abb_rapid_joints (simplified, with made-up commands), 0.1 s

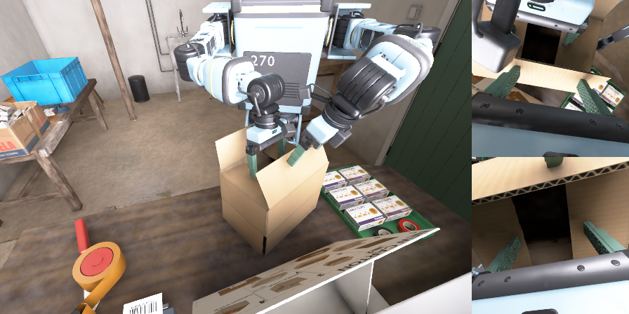R joints 92 4 -88 66 80 -81 6, 532 35 194, 8 10 -99, 83 -55 1, 110. L joints 102 23 -94 58 116 -87 -91, 553 127 263, -23 -33 -91, -82 58 0, 100. Torso joints 503. Base. Camera 1035 69 586, -78 -20 -59, -24 97 -2
T_ROB_R: MoveAbsJ [92.4,3.9,-87.9,66.4,79.8,-80.6,6.2], v10, fine, tool0;
T_ROB_R: g_MoveTo 110.0;
T_ROB_L: MoveAbsJ [101.6,22.6,-93.8,58.4,116.4,-87.1,-90.9], v10, fine, tool0;
T_ROB_L: g_MoveTo 99.5;
Set_torso [503.1];
Set_base [0.0,0.0,0.0];

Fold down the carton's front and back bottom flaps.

T_ROB_R: MoveAbsJ [92.4,3.9,-87.6,66.1,80.1,-80.5,5.9], v20, fine, tool0;
T_ROB_L: MoveAbsJ [96.9,22.1,-92.2,58.0,119.4,-85.3,-92.6], v200, fine, tool0;
Set_base [0.1,-0.2,0.0];
